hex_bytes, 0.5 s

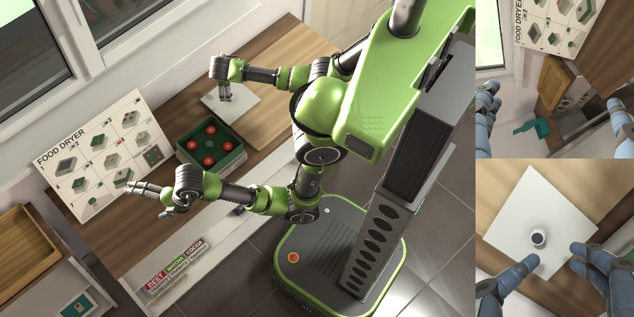R -119 1648 1204, 0 100 0, -3 0 -100, 36, tips 0 -27 145, 12 26 146, -12 26 146. L -332 1443 664, -82 54 20, 49 83 -25, 126, tips 0 75 145, 12 -74 147, -12 -74 147. Camera 1763, -4 87 49, 100 5 0

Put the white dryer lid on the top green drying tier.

83474F9517F68047F7B618008008008008008008008008008047FF7FD800800800000800800800800800800800800800
